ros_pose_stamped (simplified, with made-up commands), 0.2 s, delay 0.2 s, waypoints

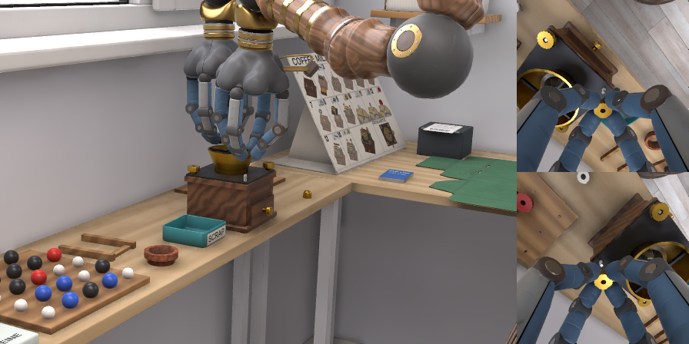R 608 17 150, -6 7 -100, 8 99 6, 16, tips 0 -18 178, 19 0 178, 0 17 179, -16 0 178. L 508 134 154, 7 -8 -99, -99 9 -8, 15, tips 0 17 178, 18 0 178, -1 -17 178, -18 -1 178. Camera 7 1529 461, 32 -92 -23, -94 -33 4
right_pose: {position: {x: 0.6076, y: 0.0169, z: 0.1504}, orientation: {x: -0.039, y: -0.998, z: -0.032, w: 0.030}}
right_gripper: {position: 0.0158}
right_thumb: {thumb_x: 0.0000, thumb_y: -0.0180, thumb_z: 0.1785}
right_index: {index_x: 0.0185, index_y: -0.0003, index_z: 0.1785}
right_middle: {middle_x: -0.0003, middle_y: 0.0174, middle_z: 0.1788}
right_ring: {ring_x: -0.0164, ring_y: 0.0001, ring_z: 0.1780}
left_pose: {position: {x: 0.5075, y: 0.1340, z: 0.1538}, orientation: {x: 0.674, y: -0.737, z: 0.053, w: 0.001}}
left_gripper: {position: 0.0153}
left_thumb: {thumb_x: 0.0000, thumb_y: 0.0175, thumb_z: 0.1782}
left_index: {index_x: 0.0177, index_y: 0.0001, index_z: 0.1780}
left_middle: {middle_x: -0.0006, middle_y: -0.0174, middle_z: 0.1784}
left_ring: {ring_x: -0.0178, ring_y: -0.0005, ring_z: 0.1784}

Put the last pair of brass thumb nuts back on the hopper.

right_pose: {position: {x: 0.6082, y: 0.0167, z: 0.1496}, orientation: {x: -0.040, y: -0.998, z: -0.032, w: 0.028}}
right_gripper: {position: 0.0015}
right_thumb: {thumb_x: 0.0000, thumb_y: -0.0022, thumb_z: 0.1697}
right_index: {index_x: -0.0047, index_y: -0.0004, index_z: 0.1651}
right_middle: {middle_x: 0.0026, middle_y: -0.0056, middle_z: 0.1648}
right_ring: {ring_x: 0.0046, ring_y: -0.0018, ring_z: 0.1650}
left_pose: {position: {x: 0.5073, y: 0.1326, z: 0.1499}, orientation: {x: 0.676, y: -0.735, z: 0.048, w: 0.004}}
left_gripper: {position: 0.0008}
left_thumb: {thumb_x: 0.0000, thumb_y: 0.0031, thumb_z: 0.1700}
left_index: {index_x: -0.0034, index_y: -0.0014, index_z: 0.1658}
left_middle: {middle_x: 0.0007, middle_y: 0.0046, middle_z: 0.1644}
left_ring: {ring_x: 0.0047, ring_y: 0.0005, ring_z: 0.1647}
